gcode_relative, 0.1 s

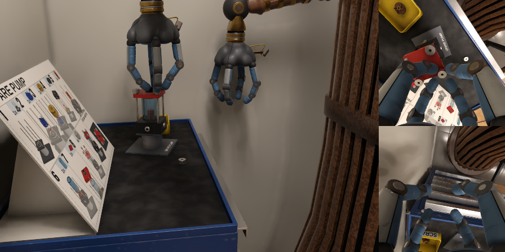R 200 -330 103, 0 0 -100, 54 84 0, 62, tips 0 -40 179, 41 0 179, -1 41 178, -40 0 179. L 462 -143 196, -1 0 -100, -100 -6 1, 28, tips 0 24 179, 24 0 179, 0 -24 179, -23 0 178. Base. Camera 490 804 382, -11 -94 -31, -99 13 -2

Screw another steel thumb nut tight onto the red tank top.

T2 G91 G1 X0.0 Y0.0 Z-0.9 A0.0 B0.0 C12.4 S28.3
